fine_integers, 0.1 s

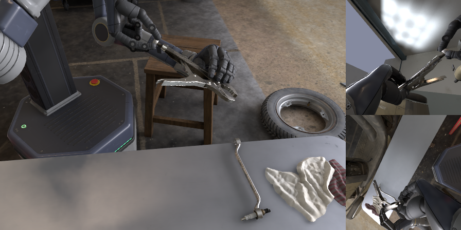R 512 -12 780, 82 33 -46, -25 -52 -81, 6, tips 15 35 124, 24 56 125, 5 56 125, -10 42 56, -22 42 51. L 633 36 709, 61 -79 2, -40 -32 -86, 8, tips 15 -35 123, 21 -58 125, 4 -60 125, -12 -60 122, -28 -58 109. Camera 896 -406 1103, -46 54 -71, 77 64 -1
51187,-1176,78001,-20354,8410,-9544,626,1535,3474,12385,2385,5558,12482,549,5642,12460,-1001,4208,5616,-2188,4161,5076,63306,3633,70914,-12061,17771,-21832,849,1546,-3528,12346,2131,-5793,12477,438,-5961,12486,-1237,-5975,12183,-2808,-5780,10930

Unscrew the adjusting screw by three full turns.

51113,-1134,77912,-20567,8072,-9648,0,1585,4610,12033,2230,4893,12224,543,5112,12235,-1007,4267,5561,-2152,4163,5063,63274,3599,71010,-12080,17764,-21850,0,1859,-5736,11445,2064,-4813,12095,445,-5749,12397,-1248,-5768,12098,-2708,-5683,10899
